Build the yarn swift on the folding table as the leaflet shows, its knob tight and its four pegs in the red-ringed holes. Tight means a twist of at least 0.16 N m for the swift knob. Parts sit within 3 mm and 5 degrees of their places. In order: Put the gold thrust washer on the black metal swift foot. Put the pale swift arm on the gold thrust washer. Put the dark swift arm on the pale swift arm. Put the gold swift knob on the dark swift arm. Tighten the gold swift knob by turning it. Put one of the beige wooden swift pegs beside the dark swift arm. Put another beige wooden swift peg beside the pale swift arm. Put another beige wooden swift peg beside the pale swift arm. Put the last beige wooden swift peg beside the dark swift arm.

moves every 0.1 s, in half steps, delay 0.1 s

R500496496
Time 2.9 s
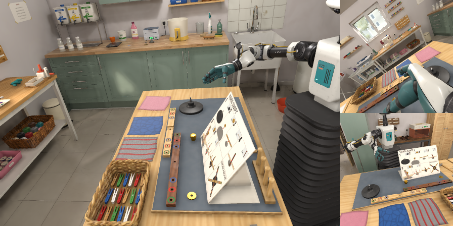C531 R546621526446536424420507560096t515488623i521606624m504606625r487607622l472604602e636618610

Rm500498500
Ri498500500m500481499r500489501l500498501
Ri496500500m500456485r500458494l502476507
Ri495500500m502445462r502437467l506446496
Rm502459456r503450448l507439468
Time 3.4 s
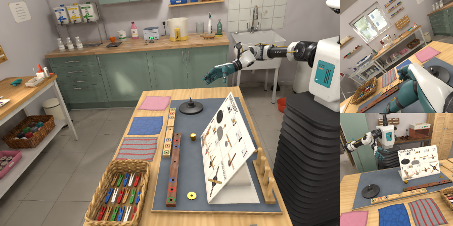C531 R546621526446536424420507560080t515488623i517606624m504561609r488562613l474577609e636618610

Ri498500500m502483469r502477457l505462455
Rl501489465
Rm500499494l500500486
Rm500500496r500500498l500501494
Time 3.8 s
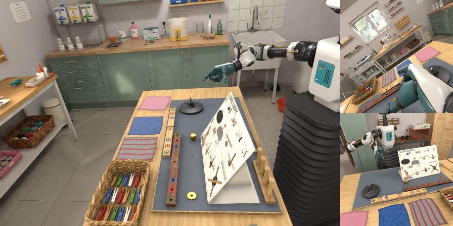C531 R546620526446536424420507560072t515488623i515605624m506544578r490539571l478538563e636618610

R500498496m500500497r500500498
R500502498496502496500r500500498
R502508502493502491500r500500498
R502516504487504485500
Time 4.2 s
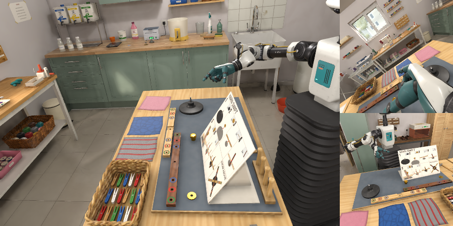C531 R546621526446536424421509560072t515488623i515605624m506544575r490539568l478539560e636618610

R501522508479508479500r500500498
R503528512474512472500r500501499
R505534516468516466500r500501499
R505538520463520459500
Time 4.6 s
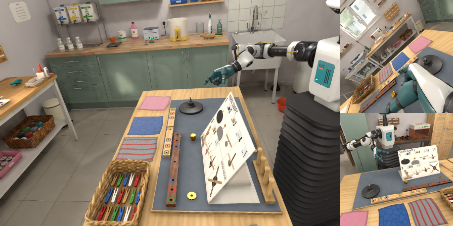C531 R547626528447533422427530562072t515488623i515605624m506544575r490540567l478539560e637615611

R504540522459524455500
R506540526455528451500
R508542531451536449500
R507542537448544444500
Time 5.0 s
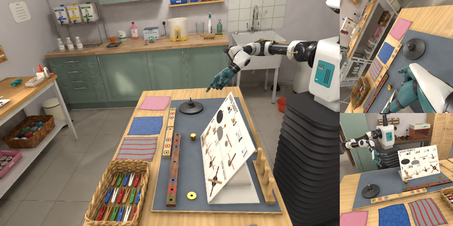C531 R548636535441527424459572557072t515488623i515605624m506544575r490540566l478539560e639609613

R507540539446550442500
R507534539446554440500
R507532541446560440500e500452502
R505528542446566440500e498446500
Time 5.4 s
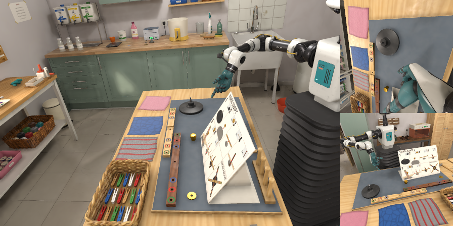C531 R549643542428527436505594535072t515488623i515606624m506544575r490540566l478539560e640603614

R503524542448572440500e496444498
R501518540448576440500e492458495
R499514538452580443500e492462493
R497508538452582445500e486468493
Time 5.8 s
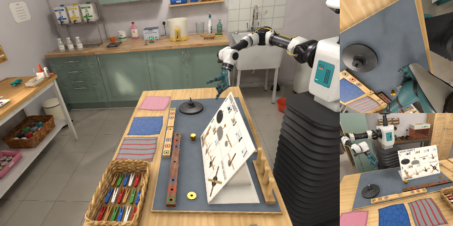C531 R549648553417542464549586487072t515488623i515606624m506544575r490540566l478539560e639592614

R494504536456582447500
R490498533457580449500
R488494527459580453500
R484490523461578457500
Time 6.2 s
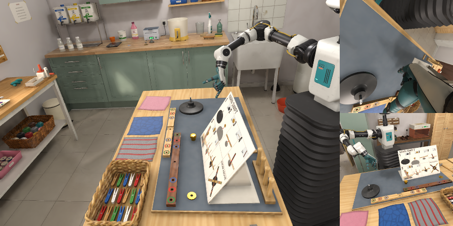C531 R547650562427569496551550430072t515488623i515606624m506544575r490540566l478539560e634582611

R483486521465572459500
R479484517466568464500
R477482512470564468500
R477482510472558470500
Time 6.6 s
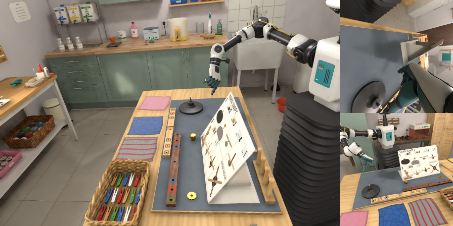C531 R544649566447584508524523406072t515488623i515606624m506544575r490540566l478539560e631578608

R477480508476552474500
R479482507477546478500
R482482505481538483500
R484486503485532487500
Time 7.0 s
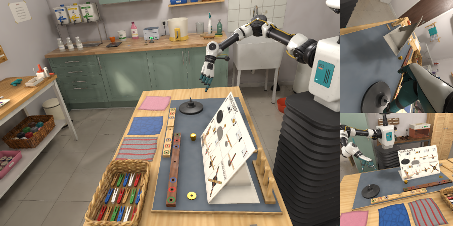C531 R540646568466594508492506400072t515488623i515606624m506544575r490540566l478539560e628574605

R486486501489524489500
R492490499492516493500
R496492500496510496500
R500494500498504500500
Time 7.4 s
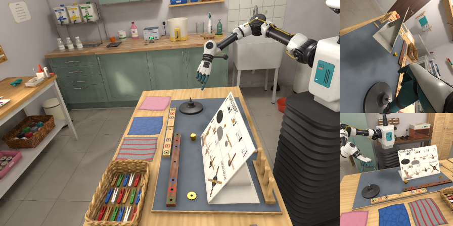C531 R537645568474596506476500403072t515488623i515606624m506544575r490540566l478539560e626573603

R502496498
hold
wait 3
R504496498
R506494496
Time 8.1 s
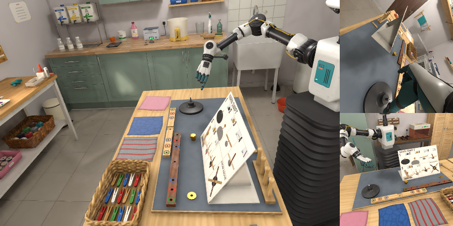C531 R537645568474596505476499403072t515488623i515606624m506544575r490540566l478539560e626573603

R506492496
hold
hold
hold
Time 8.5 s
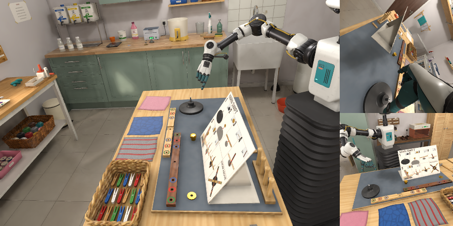C531 R538644568474596505476499403072t515488623i515606624m506544575r490540566l478539560e626573604

B501501502
B504504509
B509508521
B514513534
B519517545
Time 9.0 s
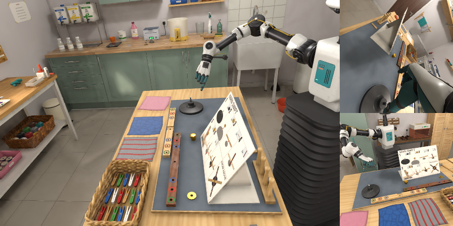C531 R534644559473596504480499402072t515488623i515606624m506544575r490540566l478539560e617573596

B524522556
B527526564
B529528569
B530529573
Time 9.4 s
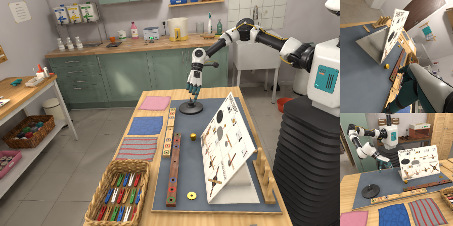C531 R516644519474596500498499400072t515488623i515606624m506544575r490540566l478539560e591573569

B530530575
B531531577
R504496500 B530530574
B528527569
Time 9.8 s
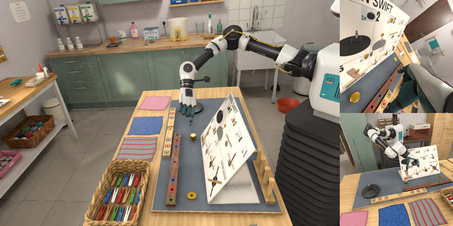C531 R506644471474596494518499402072t515488623i515606624m506544575r490540566l478539560e572573540

B525524561
B522521552
B518517543
B513512531
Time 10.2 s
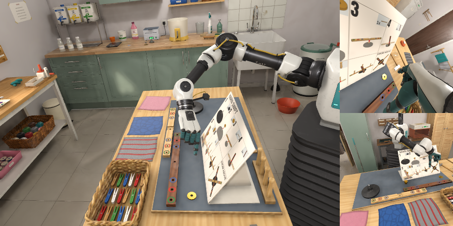C531 R505644424476596490536499407072t515488623i515606624m506544575r490540566l478539560e557573505

B508507519
hold
hold
hold
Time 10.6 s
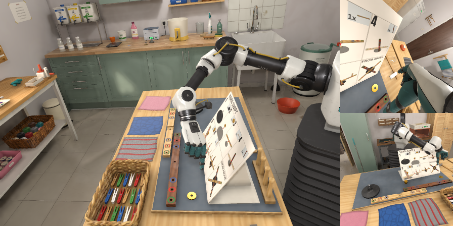C531 R507644408476596488542499409072t515488623i515606624m506544575r490540566l478539560e554573493

hold
hold
hold
hold
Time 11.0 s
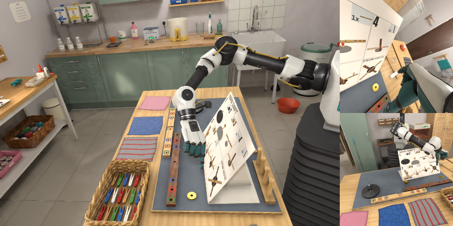C531 R507644409476596488542499409072t515488623i515606624m506544575r490540566l478539560e554573492

hold
hold
R504504501e499510501
R504518498e497526500
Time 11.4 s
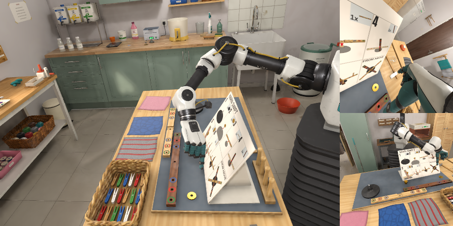C531 R507644409476596488542499409072t515488623i515606624m506544575r490540566l478539560e554573493

R504538498e497544500
R501552499e494556500
R500550500e496556502
R503540500e497552503
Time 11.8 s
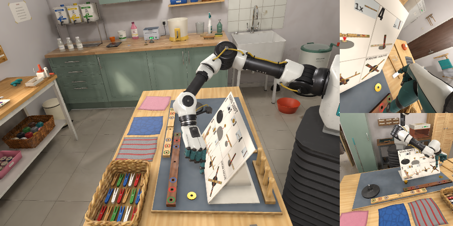C531 R507653409477596488542499409072t515488623i515606624m506544575r490540566l478539560e553582493

R504534501e497550506
R506530500e497550506
R504528501e499552507
R504518501e499552510
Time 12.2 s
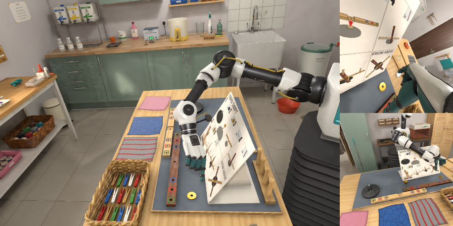C531 R507661409476596488542499409072t515488623i515606624m506544575r490540566l478539560e552592494

Re500532508
R503494500
hold
hold
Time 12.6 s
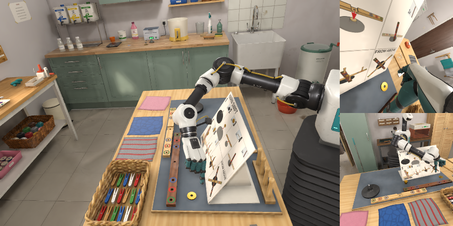C531 R507663409476596488542499409072t515488623i515606624m506544575r490540566l478539560e553596495

R504500501
Rt500503501i500497501
R496510496503504494500t500512501i500489501
R490524488505508488500i500489501
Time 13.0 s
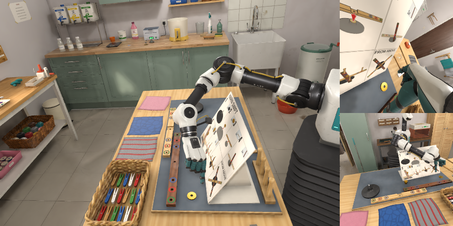C531 R507663409476596488542499409071t515488623i515605624m506544575r490540566l478539560e553595495

R484538479508514483500t500511500i500487497
R480544474509516478500t500509496i500487489
R483544471509518478500t500511489i500486483
R489540471508516480500t501512483i501491486
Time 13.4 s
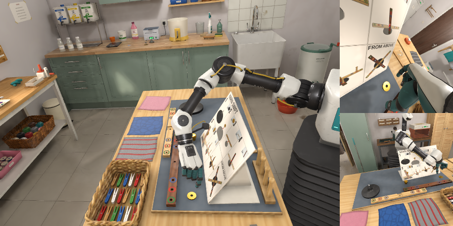C531 R504670406487599494535499406047t515503624i515586621m506544575r490540566l478539560e549591483

R495532476505514483500t500507488i500497493
R498526485504510487500t500505492
R501514493501506493500t499503499i500498499m500500499r500500499l501500499
R504504498t500501499i500499500
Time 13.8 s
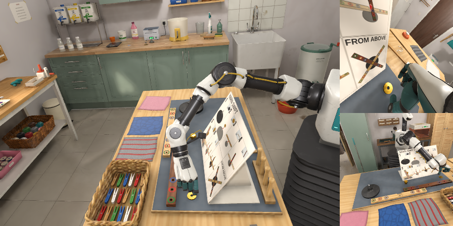C531 R502678401500600500525500403030t516516608i516578608m506544575r490540566l478539560e547592469

Ri500501500
Ri500501500
Rm500500501
R503506500
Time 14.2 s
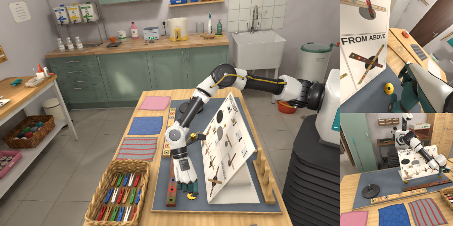C531 R503678401500600500524500403029t516516607i516578607m506544574r490540566l479539559e547592469

R501526499501502501500
R501542499
R501544499
R503538500
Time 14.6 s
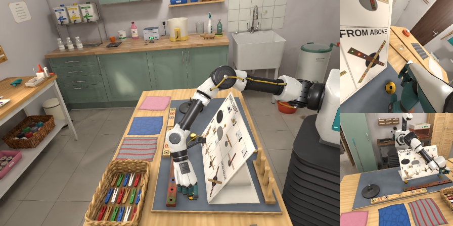C531 R502684401500600500524500403029t516516607i516577607m506544575r490540566l479539559e546595466

R501528501
R503518503
R504506501
hold
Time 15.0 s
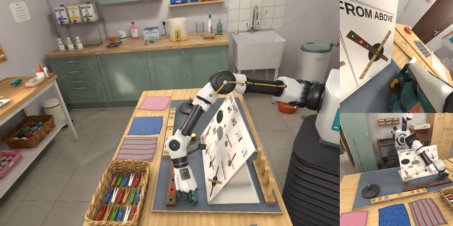C531 R502690401500600500524500403029t516516607i516577607m506544575r490540566l479539559e545597464

hold
hold
R504500501
Rt501500500
hold
Ri500500501
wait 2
Rt501500499
R506502503
R509504502t501506499i500495500
Rt500505500
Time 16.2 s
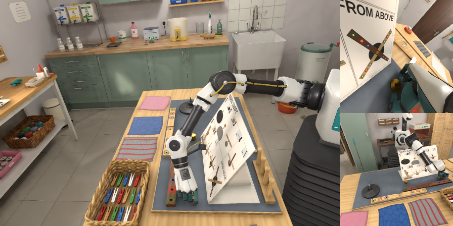C531 R502690401500600500524500403028t517517607i516577607m506544575r490540566l479539559e545597464

Rt500505500
Ri500496501
Ri500496501
Ri500496501
R504504504t500502500i500495501
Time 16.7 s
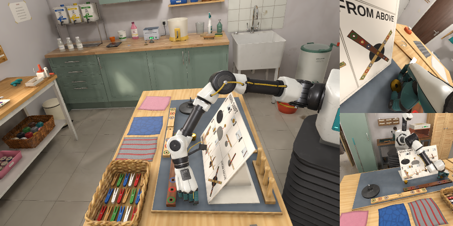C531 R503690400500600500523500403021t517522606i517573607m506544575r490540566l479539559e545597464

Rt501503500
Rt501504500i501495500
Rt500500499i500499500
Rt500505498i501493498m500500498r500500499l500500499
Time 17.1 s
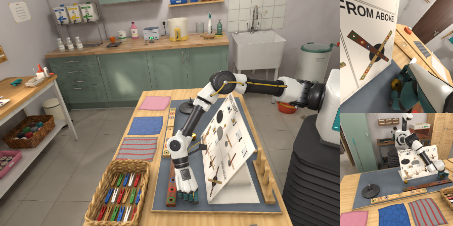C531 R503690400500600500523500403017t517525606i517570607m506544575r490540566l479539559e545597464

Rt501510497i502488496m500500497r500500497l500500497
Rt501513496i502485495m500500497
Rm500500497r500500497l501500497
R504504504t502514495i503485494m500500497r500500497l501501498
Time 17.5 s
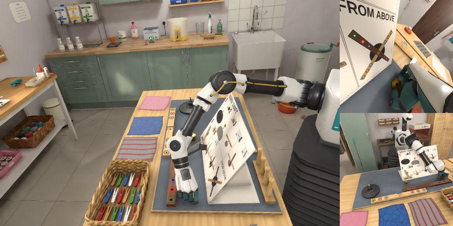C531 R503690401500600500523500403016t517526606i517570607m506544572r490540563l479539556e545597464

Rm500500497l501501498
Rm500500497r500500497l500500498
R504504504t501514495m500500497l500500498
Rm500500497r500501497l500500498
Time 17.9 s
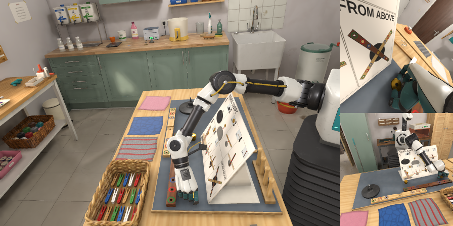C531 R503690401500600500523500403016t517526606i518570607m506544568r490540560l479540554e545597464

hold
Rm500500497l500501499
hold
Rm500501498r500501499l500501499
hold
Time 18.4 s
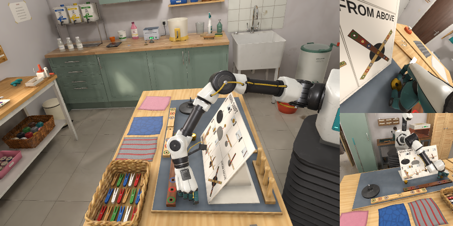C531 R503690401500600500523500403016t517526606i518570607m506544563r490541557l478541552e545597464

R504494504
R504484504r499501499l500501499
R504470501
R503458500500496500500
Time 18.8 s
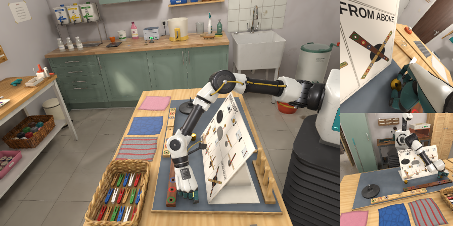C531 R503688401500600500524500403016t517526607i518569607m506545563r490542556l478542551e545596466

R506456500500488500500
R504456498500480500500
R507458495500472500500
R507456495500466500500
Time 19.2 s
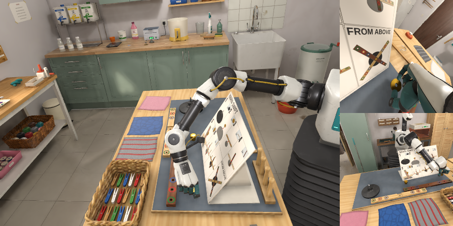C531 R503680401500600500535500406016t517526607i518569607m506545563r490542556l478542551e546593465

R513456498500462500500
R514454499500460500500
R516456504501460499500
R517458508501460499500
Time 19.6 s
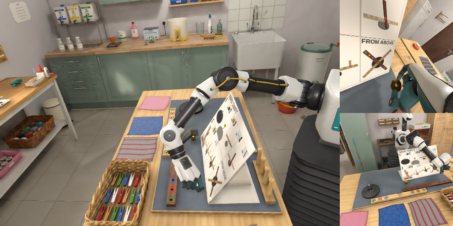C531 R505672400500600500559500419016t517526607i518569607m506545563r490542556l478542551e546592460

R519460512501460499500
R518462516500460500500
R516464521500460500500
R515468522501460499500
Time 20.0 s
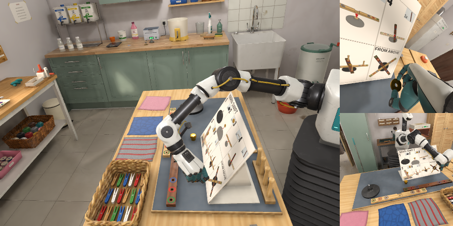C531 R507666403500600500576500435016t517526607i518569607m506545563r490542556l478542551e547591458

R515470525501462499500
R514474526501462499500t502515493i502486494r500501500
R511476529501460499500
R510478531501460501500
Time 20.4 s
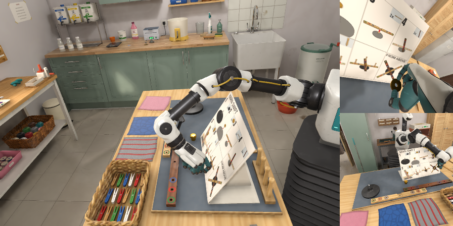C531 R509661408500600500591500458016t518526607i518569607m506545563r490543556l478542551e547590456

R508478532501460501500
R508480532500460500500
R508482532501460499500
R506484532501462499500
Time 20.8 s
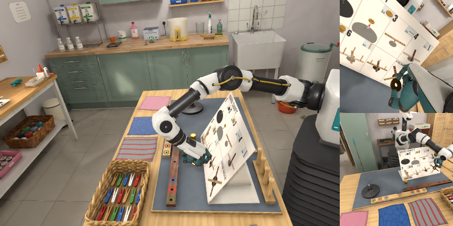C531 R510658414500600500599500485016t518526607i518569607m506545563r490543556l478542550e548589455

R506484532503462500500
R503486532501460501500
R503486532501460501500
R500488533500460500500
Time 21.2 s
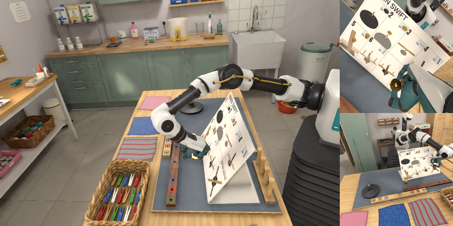C531 R510655421499600501599500512016t518526607i518569607m506545563r490543556l478542550e548587455

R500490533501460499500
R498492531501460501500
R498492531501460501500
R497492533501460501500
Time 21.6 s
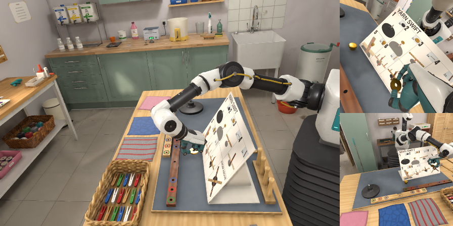C531 R509654427499600501592501538016t518526607i518569607m506545563r490543556l478542550e549585455

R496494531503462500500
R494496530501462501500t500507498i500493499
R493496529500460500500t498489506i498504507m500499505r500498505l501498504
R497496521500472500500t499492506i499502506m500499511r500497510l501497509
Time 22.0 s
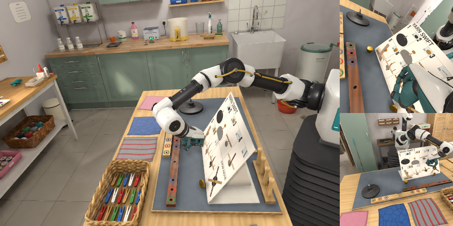C531 R507654434499600501577501564000t519539602i519555604m506544564r490542557l478542551e550582457

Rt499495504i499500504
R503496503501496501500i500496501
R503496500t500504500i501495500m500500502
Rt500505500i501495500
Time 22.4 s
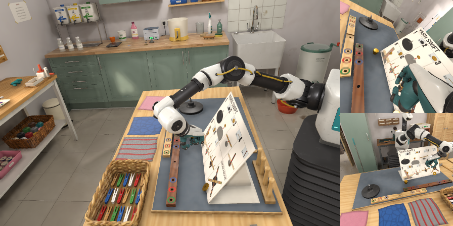C531 R507654435498600501572500569000t518535606i519555608m506544574r490540566l479539559e550581458

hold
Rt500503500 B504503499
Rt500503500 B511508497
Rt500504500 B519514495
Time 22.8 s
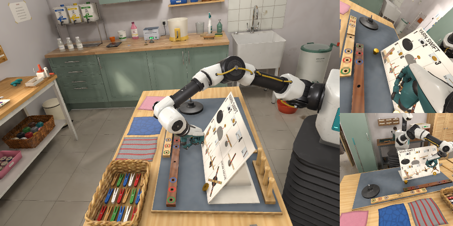C531 R507654435498600501572501569000t518538607i519552608m506543574r490540566l479539559e550581457

Rt500502499i500499499 B526519493
Rt500502498i500497498m500500498r500501498l500500499 B532524491
Rm500500497r500500497l500500497 B538528489
Rm500500497 B542531488
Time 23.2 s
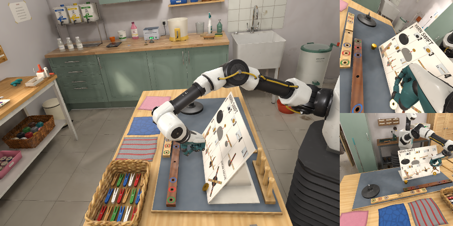C531 R506654421498600501574500567000t518540606i519551608m506543572r490540564l478539558e551581442

Rm500500497r500500497l501501498 B545532488
Rm500500497r500501498l501501498 B546533487
B546534487
R503496503r500501499l500500499 B544533488
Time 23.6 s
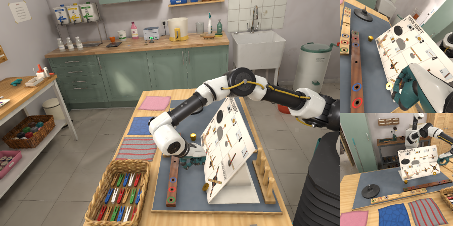C531 R504654402498600502577500564000t517540606i519551608m506544569r490541561l479540555e550582422

B542531488
B538528489
B533524491
B527519493
